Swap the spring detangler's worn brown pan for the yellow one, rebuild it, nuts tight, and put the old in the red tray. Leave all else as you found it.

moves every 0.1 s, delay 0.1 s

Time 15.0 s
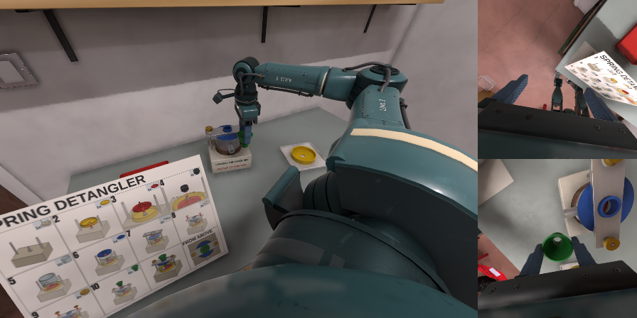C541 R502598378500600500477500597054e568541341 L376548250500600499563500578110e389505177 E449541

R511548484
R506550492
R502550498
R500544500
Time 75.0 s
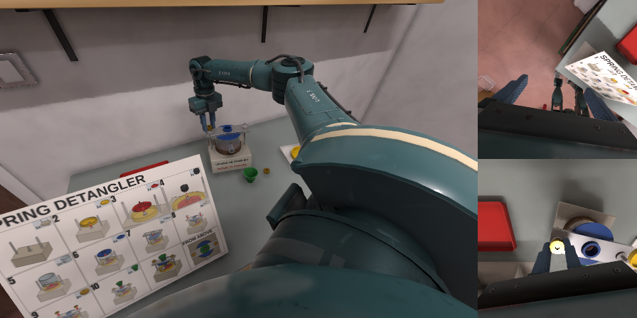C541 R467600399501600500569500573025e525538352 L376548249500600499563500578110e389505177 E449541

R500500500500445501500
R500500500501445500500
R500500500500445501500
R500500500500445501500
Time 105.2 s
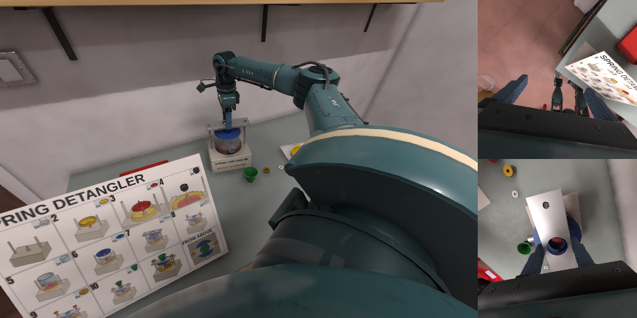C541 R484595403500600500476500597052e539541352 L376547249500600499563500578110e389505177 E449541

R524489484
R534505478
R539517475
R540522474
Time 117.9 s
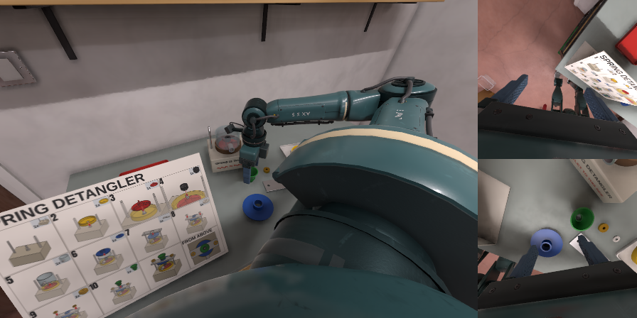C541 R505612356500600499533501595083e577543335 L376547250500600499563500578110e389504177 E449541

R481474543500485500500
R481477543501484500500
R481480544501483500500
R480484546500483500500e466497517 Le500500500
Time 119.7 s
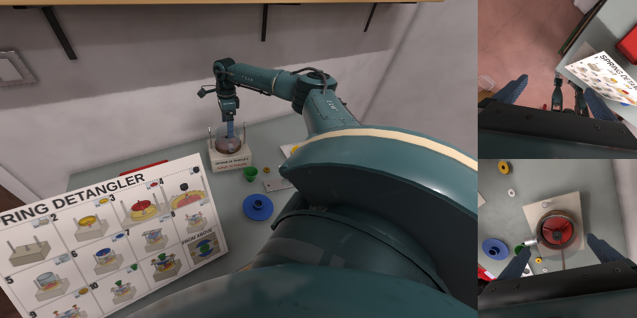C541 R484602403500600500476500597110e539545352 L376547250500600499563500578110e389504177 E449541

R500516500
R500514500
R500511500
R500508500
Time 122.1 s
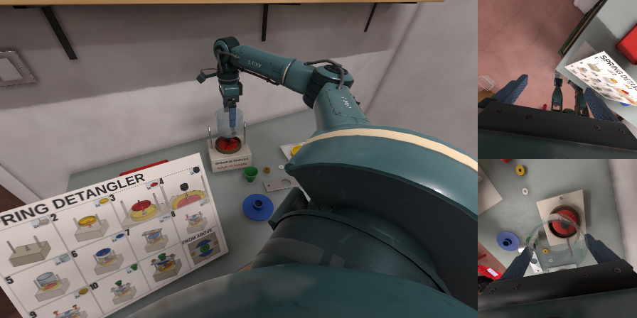C541 R488586395500600501476499597101e547541350 L376547250500600499563500578110e389504177 E449541

R518520455
R517523456
R516526459
R514528465
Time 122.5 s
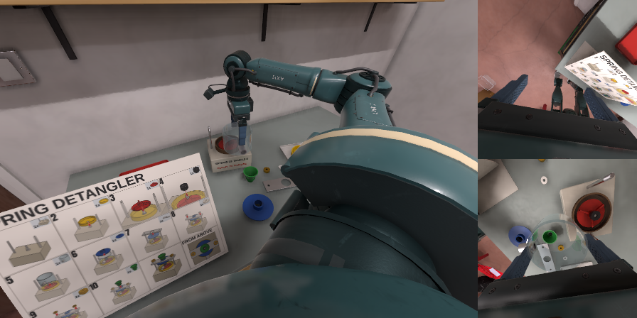C541 R496593376500600501476499597101e563543344 L376547250500600499563500578110e389504177 E449541

R509528477
R505525491499501500500
R508514508500506500500
R515502522500512500500
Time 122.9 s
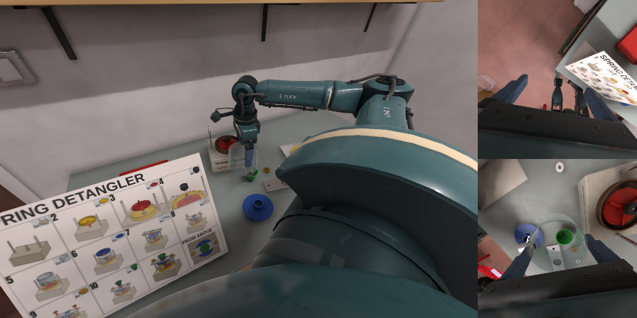C541 R500605365500600500476500597101e570544340 L376547250500600499563500578110e389504177 E449541

R521496534500518500500
R526495542500522500500
R528495545500524500500
R528495545500524500500
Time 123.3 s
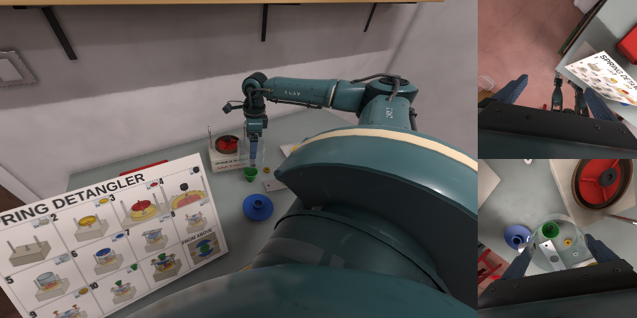C541 R509605379500600500502500600101e572544339 L376547250500600499563500578110e389504177 E449541

R528495545500524500500
R528497544501523500500
R525510539501521500500
R520525533500517500500e484502509 Le500500500
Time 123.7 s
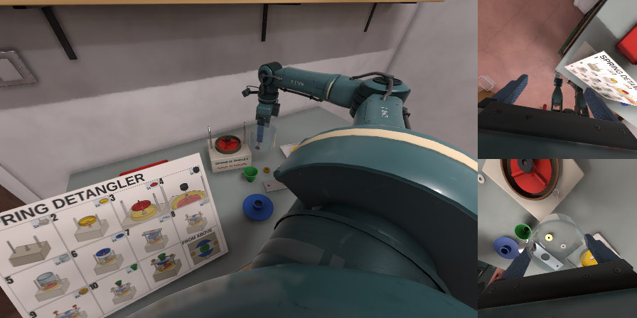C541 R521603399500600500537501593101e568544341 L376547250500600499563500578110e389504177 E449541

R511540520500510499500
R503547509
R500545501
R499536500
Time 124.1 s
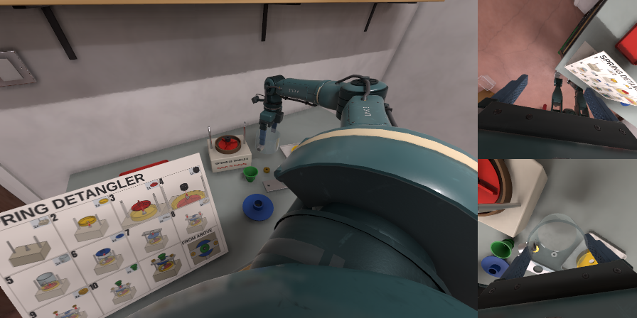C541 R527619408500600499552501585101e562547344 L376547250500600499563500578110e389504177 E449541

R499524500
R499512500
R500504499
hold
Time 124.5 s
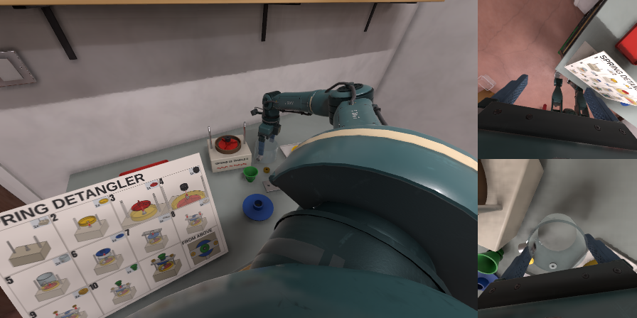C541 R527630408500600500552500585101e559550346 L376547250500600499563500578110e389504177 E449541

hold
R500500500500500500500
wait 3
R500501500500500500510
hold
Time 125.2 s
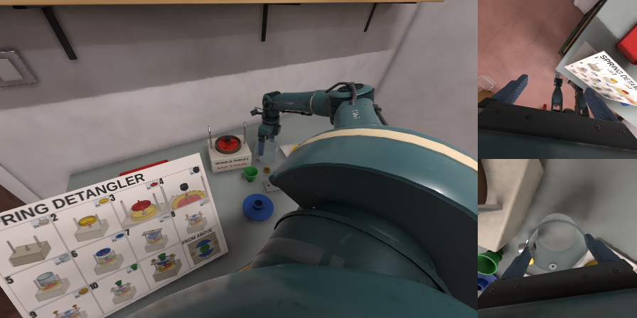C541 R527630408501600500552499585101e559549345 L376547250500600499563500578110e389504177 E449541

hold
hold
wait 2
R500486500
R501471499
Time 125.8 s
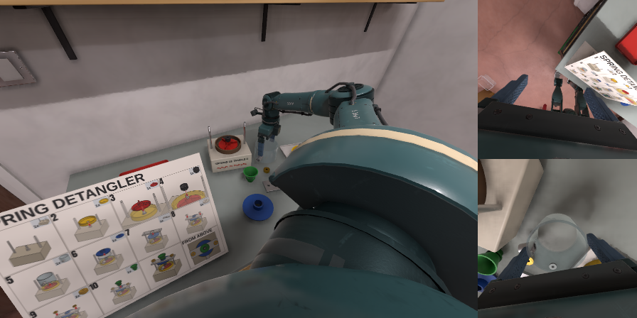C541 R527630408501600500552499585110e559550345 L376547250500600499563500578110e389504177 E449541

R501458499500500501500
R501450499
R499446500499500500500
R497447499499502500460
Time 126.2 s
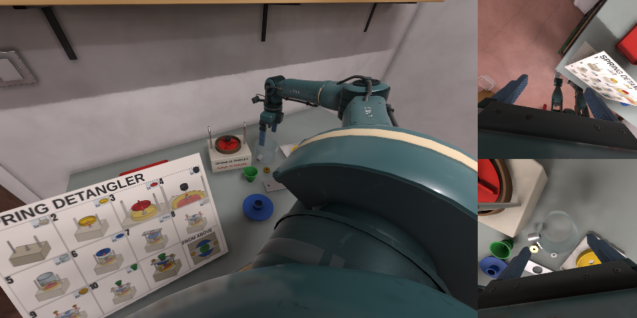C541 R527613408500600501552500585110e564546343 L376547250500600499563500578110e389504177 E449541

R490457498499510500460
R482469498499520499460
R475482498499532499460
R471492497500541500460
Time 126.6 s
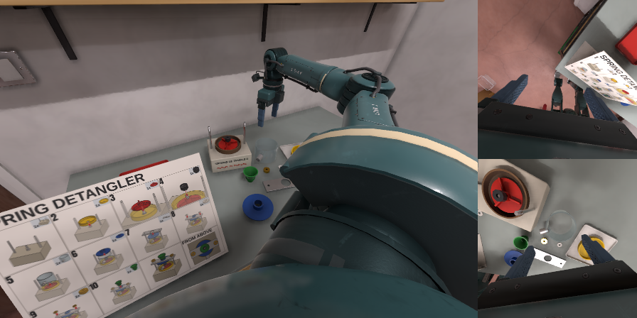C541 R523594408500600500565500576087e562543344 L376547250500600499563500578110e389504177 E449541

R469497496500544500460
R467499497499545500465
R465501497499546500500e479497508 Le500500500
R466501496499546499500
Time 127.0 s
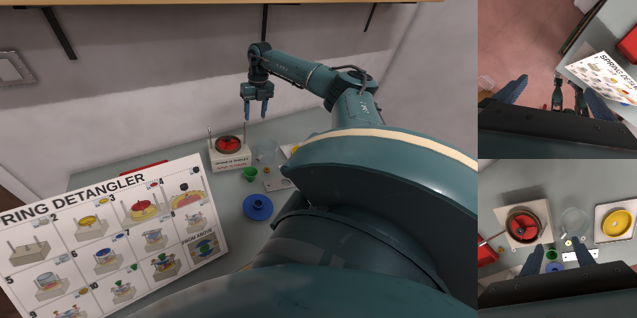C541 R509591406500600500598500522051e555543347 L376547250500600499563500578110e389504177 E449541

R467500496500545500500
R468501496500545500500
R473503497500545500500
R478507498499543500500
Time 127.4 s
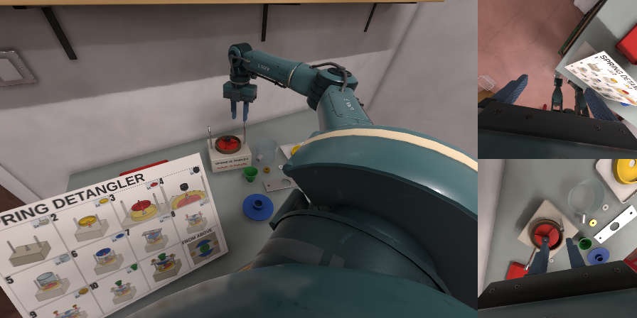C541 R495592405500600500589500455034e546543350 L376547250500600499563500578110e389504177 E449541

R480518498499530500500
R480528498500515500500
R487531499
R496527500500501500500
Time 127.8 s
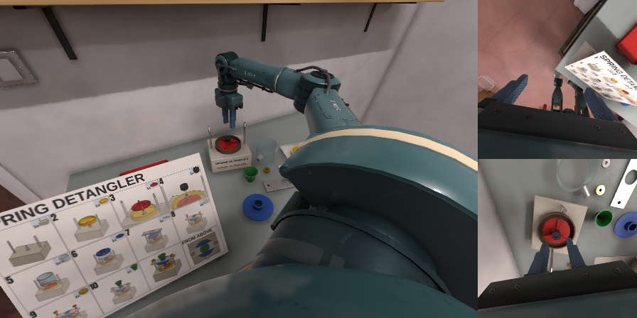C541 R485599403500600500560500420034e539545352 L376547250500600499563500578110e389504177 E449541

R500516500
R500506500
hold
hold
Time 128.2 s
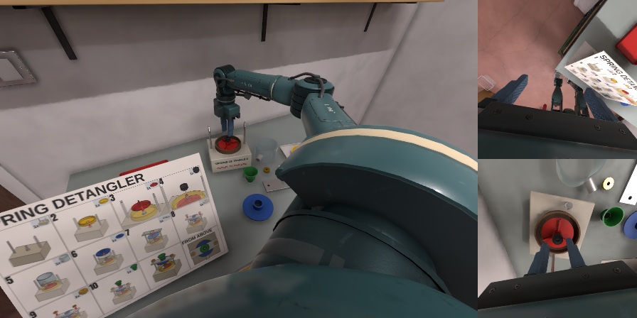C541 R484607403500600500559500419034e538548352 L376547250500600499563500578110e389504177 E449541

hold
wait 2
R500507500
R500514500
R500516500
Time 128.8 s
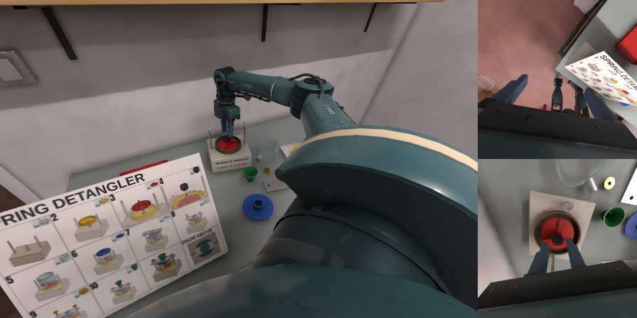C541 R484609403500600500559500420034e538548352 L376547250500600499563500578110e389504177 E449541

R500513500
R501510500
R500508500
hold
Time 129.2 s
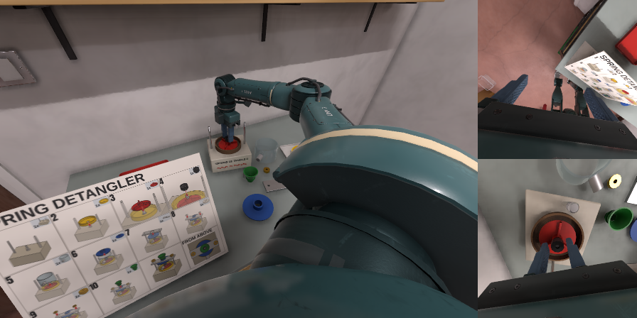C541 R484614403500600500559500420034e538550352 L376547250500600499563500578110e389504177 E449541

R500501500
R500500500500500500479
hold
R500500500
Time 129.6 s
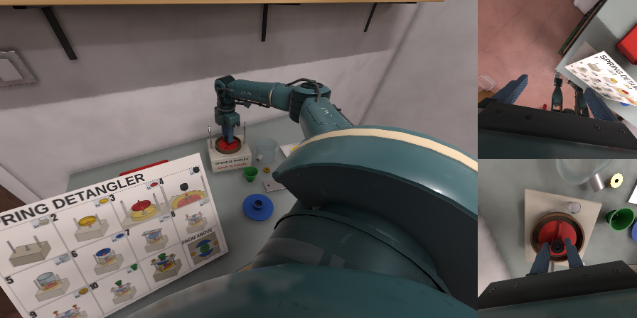C541 R484615403500600500559500420025e537551352 L376547250500600499563500578110e389504177 E449541

hold
hold
hold
R500500501501477500500
R500500501501454500500e502496499
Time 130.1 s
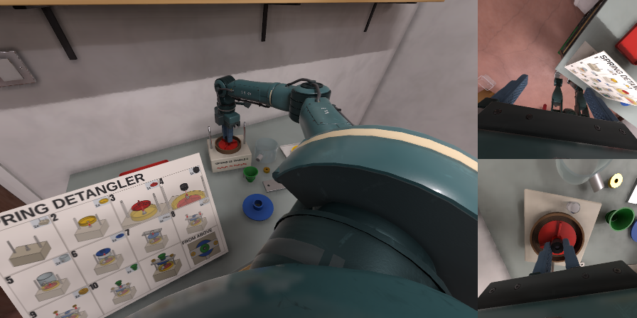C541 R484615403500600500563500422022e537551352 L376547250500600499563500578110e389504177 E449541

R500500501501446501500
R500500501501445501500
R500500501501445501500
R500500501501445501500
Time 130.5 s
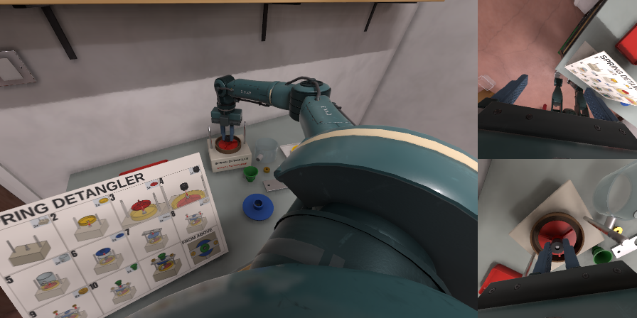C541 R484615403501600499600499492022e537549352 L376546250500600499563500578110e389504177 E449541

R500500501501446501500
R500500501501446501500
R500500501500445502500
R500500501500445502500
